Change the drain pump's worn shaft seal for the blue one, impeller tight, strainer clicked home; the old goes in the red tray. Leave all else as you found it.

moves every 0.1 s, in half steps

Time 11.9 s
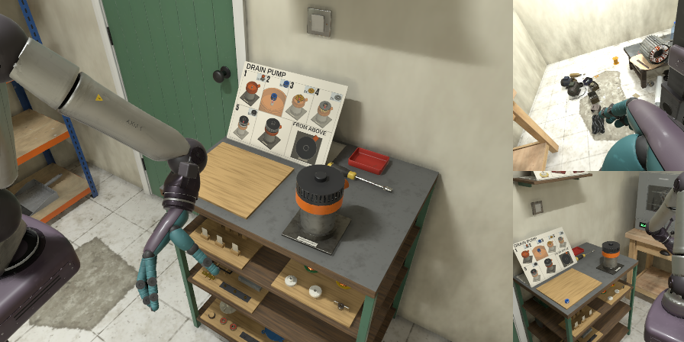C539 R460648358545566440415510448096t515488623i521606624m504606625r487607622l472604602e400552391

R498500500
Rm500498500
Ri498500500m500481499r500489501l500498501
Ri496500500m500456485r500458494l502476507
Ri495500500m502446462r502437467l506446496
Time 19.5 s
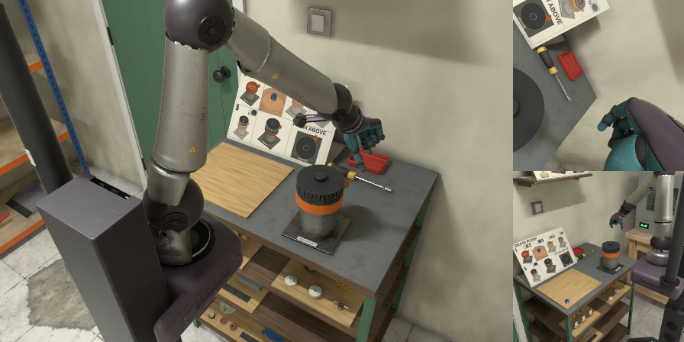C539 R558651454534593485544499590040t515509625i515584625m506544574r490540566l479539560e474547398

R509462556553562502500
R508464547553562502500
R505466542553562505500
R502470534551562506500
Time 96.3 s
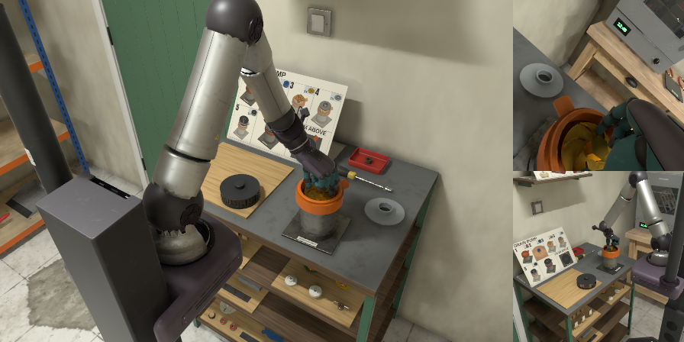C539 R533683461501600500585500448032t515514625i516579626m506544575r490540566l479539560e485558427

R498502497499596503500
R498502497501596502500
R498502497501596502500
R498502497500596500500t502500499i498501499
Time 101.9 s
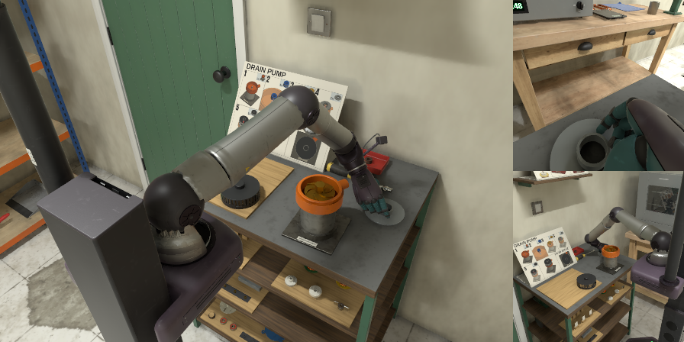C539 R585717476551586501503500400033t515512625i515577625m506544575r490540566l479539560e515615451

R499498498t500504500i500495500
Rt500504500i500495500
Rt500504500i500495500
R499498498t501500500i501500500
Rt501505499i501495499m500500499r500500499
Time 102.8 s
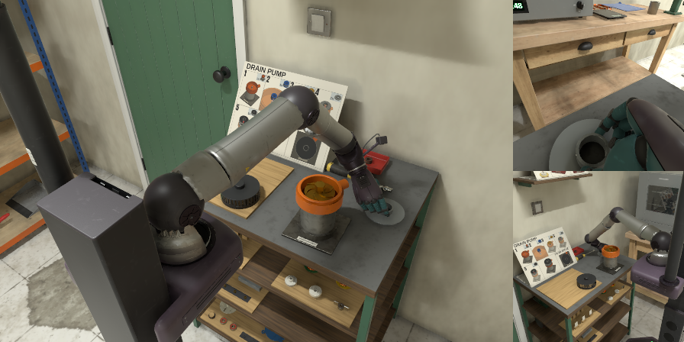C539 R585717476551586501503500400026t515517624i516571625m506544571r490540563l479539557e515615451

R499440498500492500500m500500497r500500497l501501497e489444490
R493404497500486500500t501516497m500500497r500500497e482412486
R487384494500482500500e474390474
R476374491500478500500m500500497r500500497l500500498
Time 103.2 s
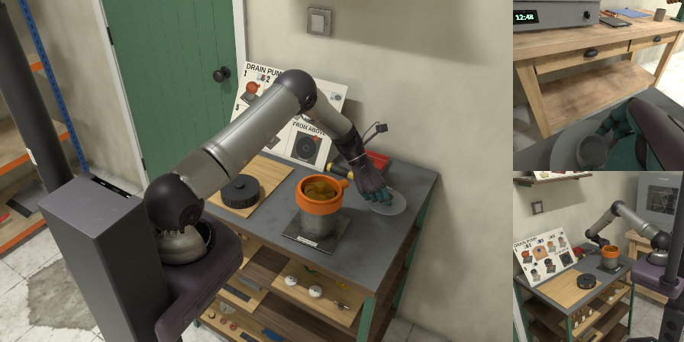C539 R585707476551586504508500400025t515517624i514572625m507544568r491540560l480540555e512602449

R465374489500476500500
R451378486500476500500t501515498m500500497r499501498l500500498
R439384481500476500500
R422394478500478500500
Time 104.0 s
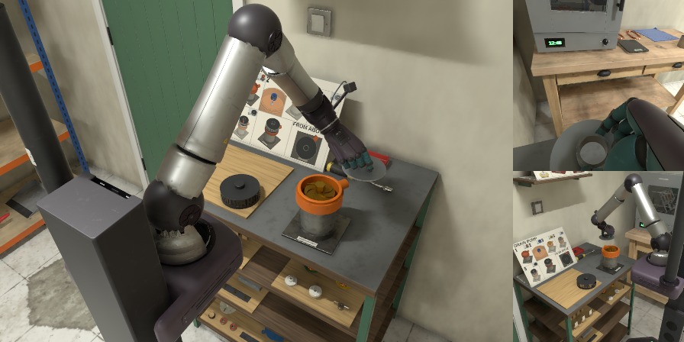C539 R563670470548586519536500407026t515517625i514572625m507545563r490541557l479541551e492563431

R380470459500476500500
R379490457500476500500
R384508457500476500500
R409528467499480503500
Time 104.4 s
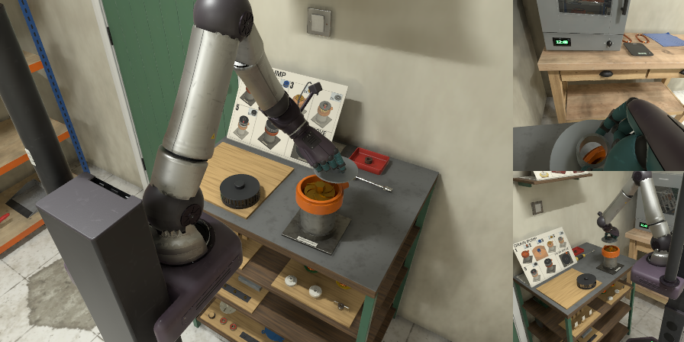C539 R543665464545586525550500413026t515517624i514572625m507545562r490542556l478542551e480554423

R438540480499484503500
R469534491501490502500
hold
R496506498500498500500
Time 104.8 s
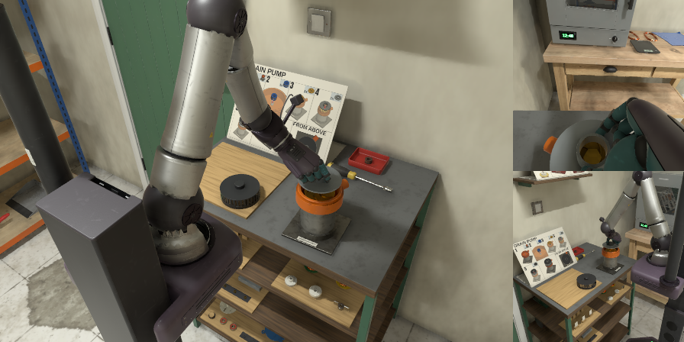C539 R532671461542586529557500418026t515517624i514572625m507545562r490542556l478542551e478554423

R500500496
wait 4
R501498497
hold
hold
R504504495
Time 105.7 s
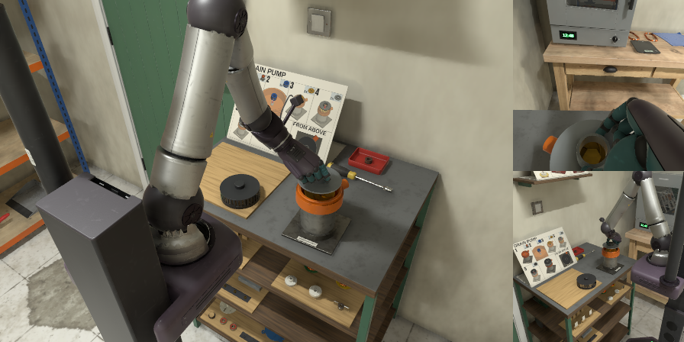C539 R532671461541586529558500418026t515517624i514572625m507545562r490542556l478542551e478554423

R504512495
R504522495
R502528496
R501530497
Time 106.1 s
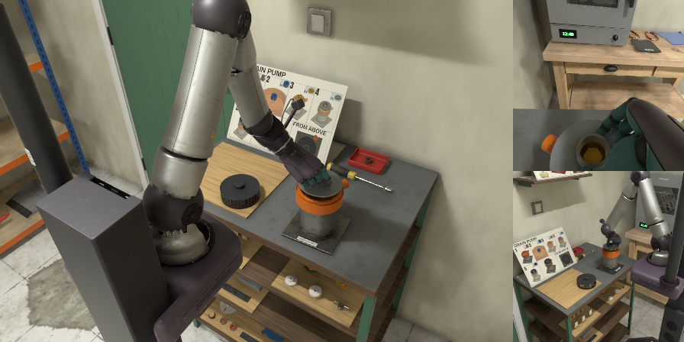C539 R533675460541586529558500418026t515517624i514572625m507545562r490542556l478542551e480555426

R498528497
R498518497
R498510497
hold
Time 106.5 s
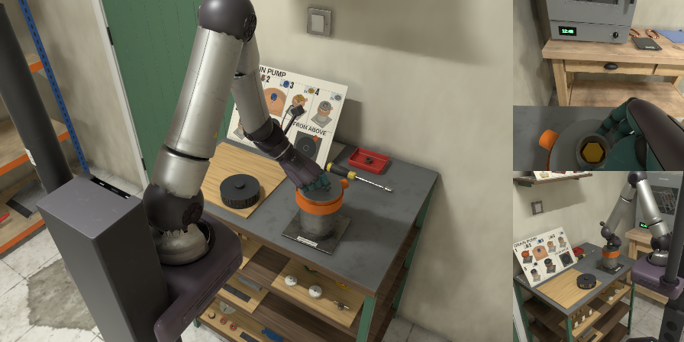C539 R533678460542586529558500418026t515517624i514572625m507545562r490542556l478542551e482557429

hold
Rt500511499i502488498r500501500
R501500497t500504500i501496500
R501498497t500499500i500501500r500499500
Rt500497500i500503500r500499500
Rt500495500i500505500
Rt500490500i500513500m500499505r500500503l501498502
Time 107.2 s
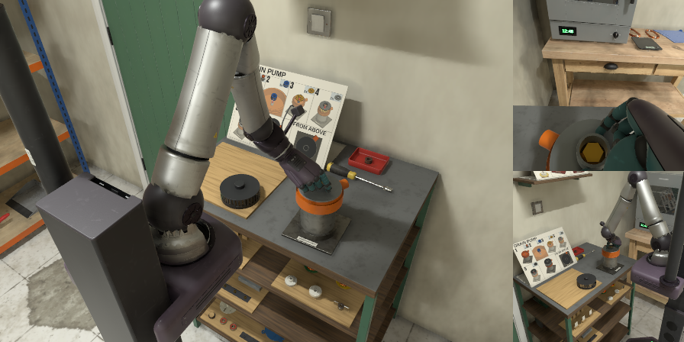C539 R533678460541586529558500418033t515512625i515576626m507545563r490542556l478541551e482557428

Rt500495500i500510500m500499506r500499504l500498505
Rm500501507r500499507
Rt500501500m500500506
Rm500500505r500500504l500501503
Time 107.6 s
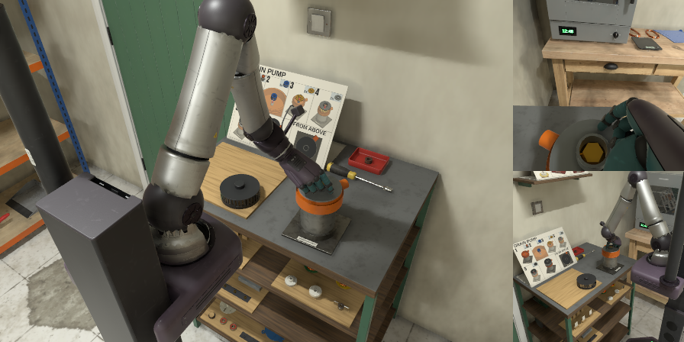C539 R533678460541586529558500418041t515509625i515585626m507544572r491540563l478540556e482557428

R499494498i500499500
R499476498m500500502r500500502l501500502
R494458501500496500500l501499502
R475452513500488500500
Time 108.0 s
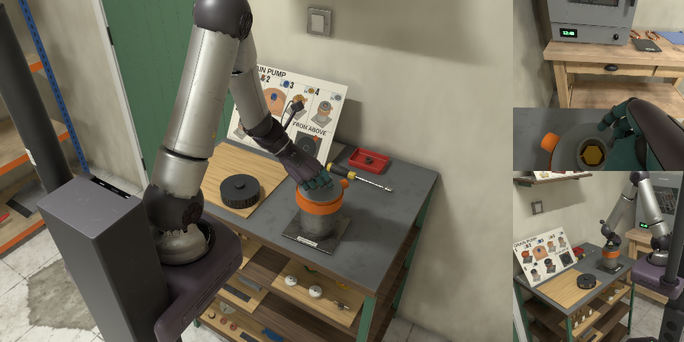C539 R532674461541586530559500419040t515509625i515584626m507544574r491540566l479539559e480555426

R450458529498480501500
R425478546498474501500
R410498556498470501500
R403516560498468501500
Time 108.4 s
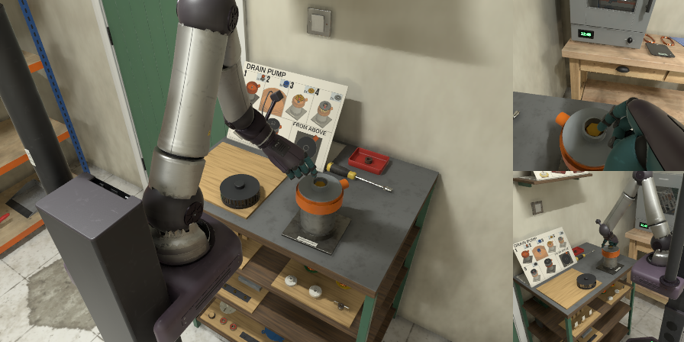C539 R519671469536587535570499429040t515509625i515584626m507544574r491540566l479539559e475552423

R400528562498466501500
R401536561497466502500
R403542560497466502500
R405546559498466504500
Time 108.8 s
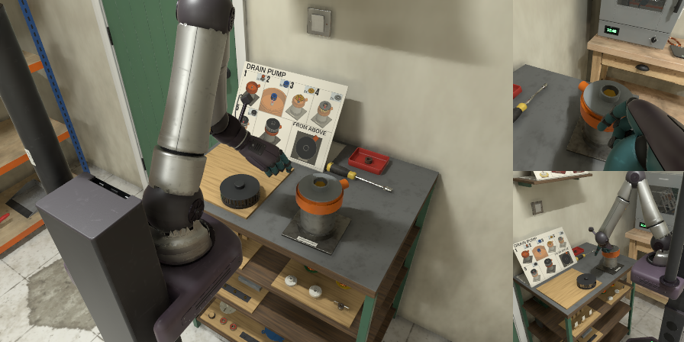C539 R502677480528588539583499444040t515509625i515584626m507544574r491540566l479539559e473556432

R407550558499466503500
R407554555499468503500
R409558554499468503500
R412564552498466501500
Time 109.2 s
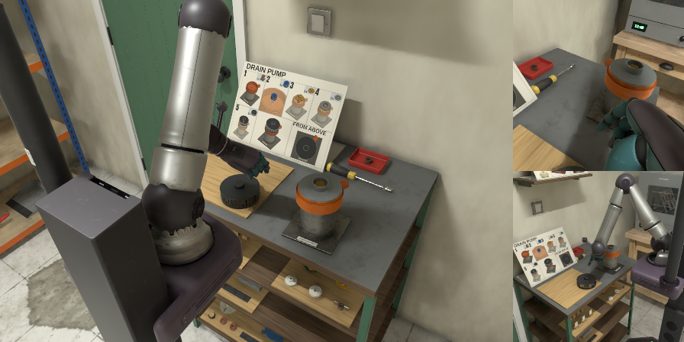C539 R488685489520588542591499459040t515509625i515584626m507544574r491540566l479539559e471562444

R420568550498466501500
R438568536498470501500
R458560524499478503500
R479540511499486503500
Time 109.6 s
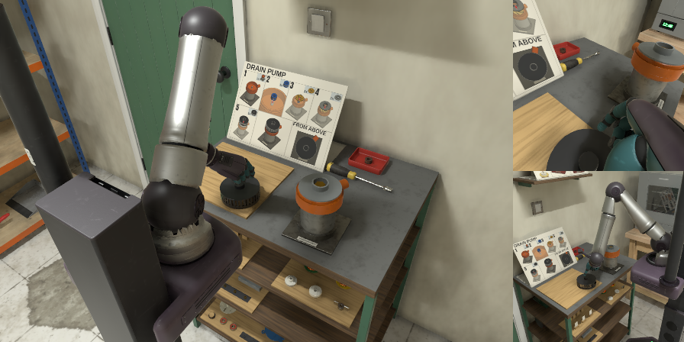C539 R475698497511589544597500477040t515509625i515584626m507544574r491540566l479539559e467572455

hold
hold
R501500497
hold
hold
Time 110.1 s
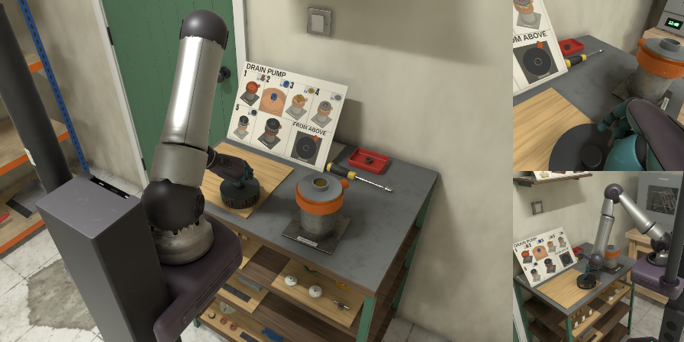C539 R475700497509589544598500479040t515509625i515584626m507544574r491540566l479539559e467574457

R502518496t500504500i500496500
R504536495
R504544495i500496500
R501540497t500503500i500495500
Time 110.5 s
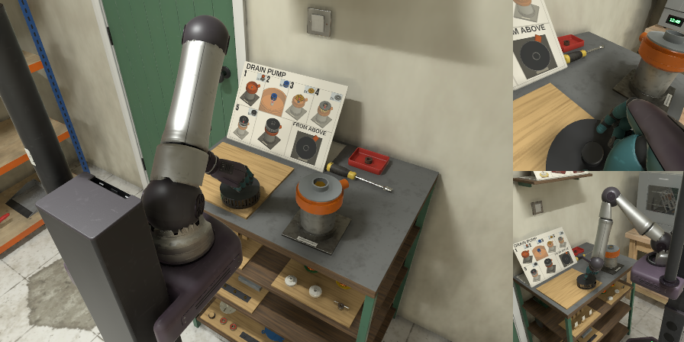C539 R475704497510589544598500479035t515512625i515580626m507544574r491540566l479539559e467578460

R501526497t500503500i500495500
Rt500504500i500494500
Rt500504500i500494500
Rt500505500i500494500
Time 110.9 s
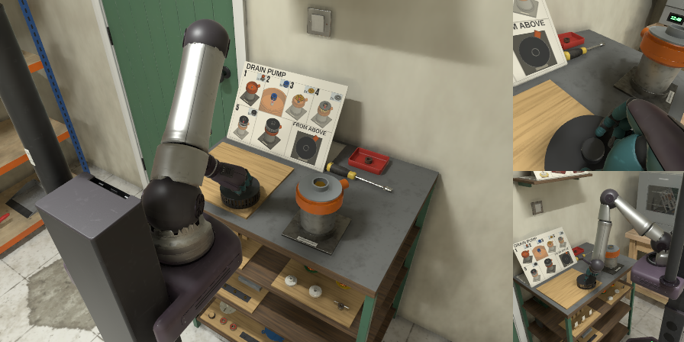C539 R475707497510589544598500479029t515515625i515574626m507544574r491540566l479539559e467580462

Ri500493500
R499500498t499505500i500492500
Rt499505499i500492499
Rt499505500i500490499
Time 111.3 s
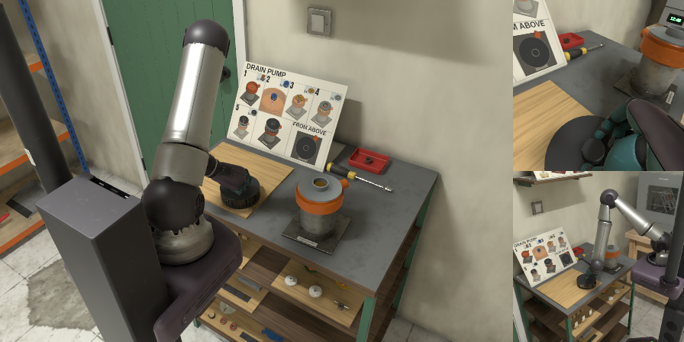C539 R475707497510589544598500479020t515520624i515568626m507544574r491540566l479539559e467580462

R501502497t500505500i501492500
R501502497t500504500i500498500
Rt500507499i501492498
R499502498t501522494i503478492m500500497r499500498l500500499
Rt503535487i507465483r500500497l500500497
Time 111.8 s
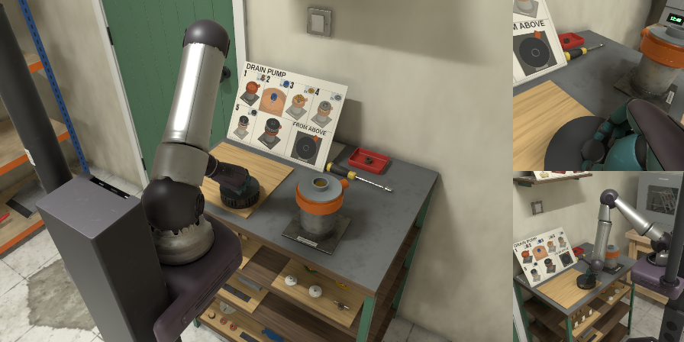C539 R475707497510589544598500479016t516523624i515564626m507544573r490540565l479539558e467580462

R499496498t504539484i508462480m500500497r500500497
R501470497500504500500i508461480m500500497r500500497l501501497
R502438496500510500500t503536486i507464483m500500497r500500497
R510402489502518499500t502528491i506471488m500500497r500500497l501501498
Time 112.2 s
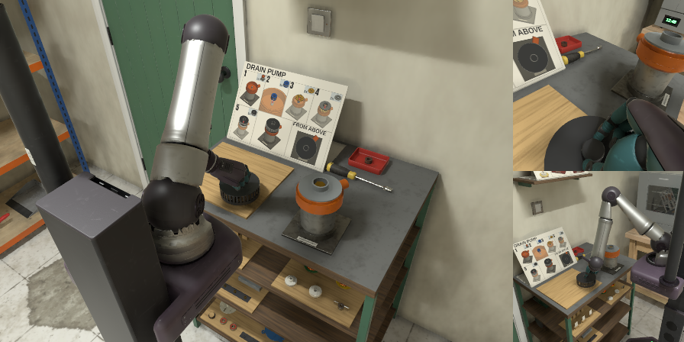C539 R476702497511589544597500475015t516525624i515564626m507544569r490540561l479540555e467577460

R520382483500522500500t501519494i504478492m500500497r500500497l500500498
R535376473500526500500t502524493i505474490m500500497l500500498
R549380465500526500500t502528491i505471488m500500497r500501497l500500498
R562390456500528500500t503532489i503467485m500500497l500501498
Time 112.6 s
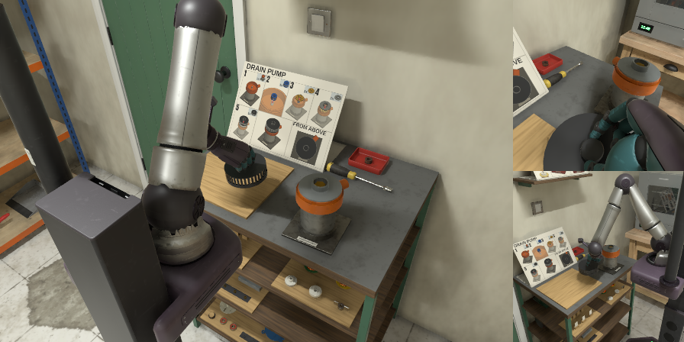C539 R481684494517589542593500463014t513524624i521564626m507544566r490541558l479540553e468562444

R574402449500526500500t507535487i501464482m500500497
R586414442500528500500t510538484i504461479m500501498r499501499
R593426437500528500500i506462480
R600438433500528500500r499502499
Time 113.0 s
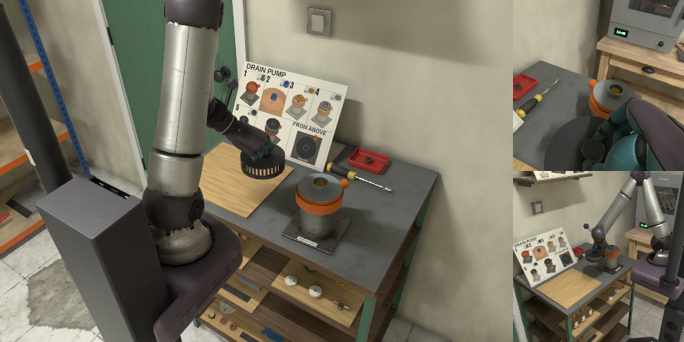C539 R495668485523589539586500449015t515524624i515564626m507545563r490542556l478541551e469552427

R603448431500528500500
R608460428500528500500
R610470427500528500500
R612482426500526500500
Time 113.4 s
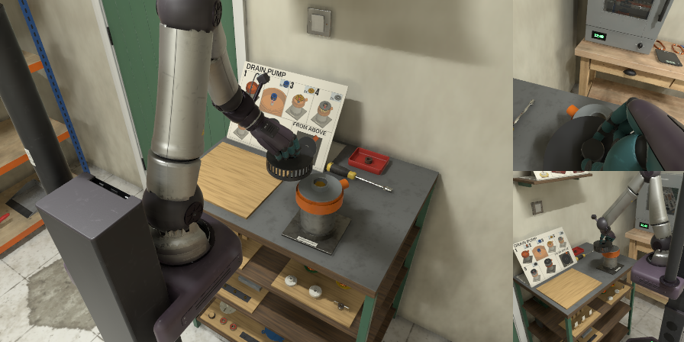C539 R513661473529589534576500435015t517524624i515564626m507545563r490543556l478541551e469548416

R610492427500526500500
R593506437501524497500
R571516451501520497500
R542516469
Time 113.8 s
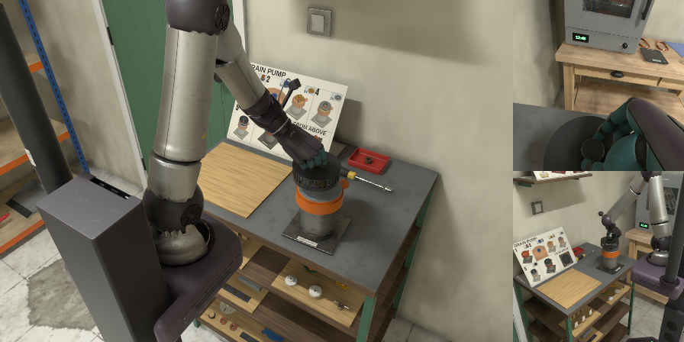C539 R531662462534589530565500424015t517524624i515564626m507545563r490543556l478541551e472549414

R518510484500506500500t503538484
R505502492
hold
hold
hold
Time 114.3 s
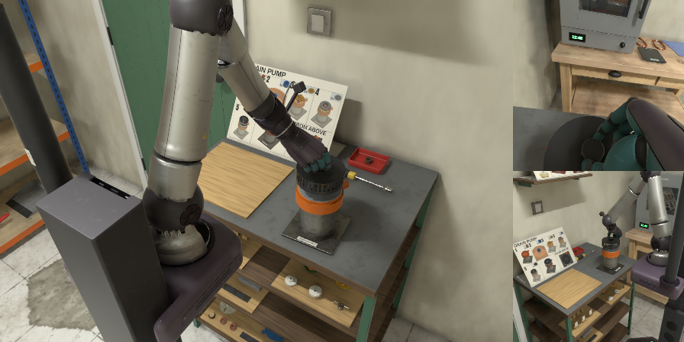C539 R532663461535589529564500423015t517524624i515564626m507545563r490543556l478541551e473549415

R501510497
R500522496
R500530496
R500530496
